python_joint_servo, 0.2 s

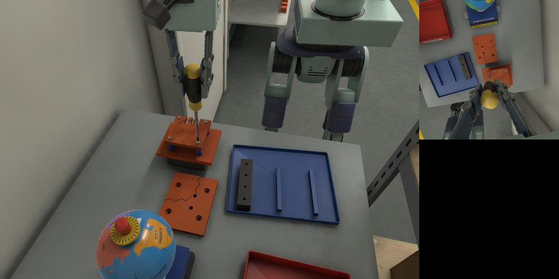R joints 59 39 36 77 -24 71 -20, 490 -343 268, 0 -1 -100, -1 -100 1, 32. Torso joints 396. Base. Camera 902 -241 589, -65 -12 -75, -14 99 -3
arm.servo_j([1.027, 0.685, 0.632, 1.345, -0.417, 1.234, -0.357])
arm.gripper.move(0.032)
torso.move(0.396)
base.move(0.000, 0.000, 0.000)

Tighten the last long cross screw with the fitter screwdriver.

arm.servo_j([1.086, 0.708, 0.737, 1.358, -0.486, 1.245, -0.797])
arm.gripper.move(0.023)
